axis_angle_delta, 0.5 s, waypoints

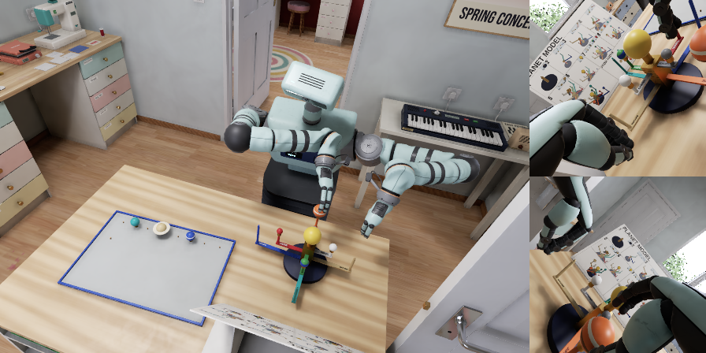R 428 111 162, 35 1 -94, 93 14 35, 53, tips 13 7 105, 20 72 105, 5 72 105. L 469 257 132, 0 0 -100, -95 30 0, 0, tips 13 -35 104, 20 -42 105, 5 -41 105. Base. Camera 1153 86 888, -72 -17 -67, -28 96 7

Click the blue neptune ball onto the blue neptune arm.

right position: 1.7 -4.2 1.2; rotation: 0.34 -0.07 0.94 1.1; gripper: 5.3; thumb: 0.0 0.0 0.0; index: 0.0 0.0 0.0; middle: 0.0 0.0 0.0
left position: 0.0 0.0 0.0; gripper: 0.0; thumb: 0.0 -0.3 -0.1; index: -0.1 0.2 -0.1; middle: 0.0 0.2 -0.1
base: 0.0 0.0 0.0
